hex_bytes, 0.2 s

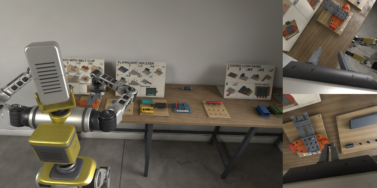R -292 840 1053, 1 100 3, 100 -1 -1, 8. L -591 771 1009, 40 91 14, 33 0 -94, 54. Base. Camera 916, 2 60 80, 100 -4 0

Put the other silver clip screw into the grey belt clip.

88F5C584B800800800EF380080080080080080082E800800800
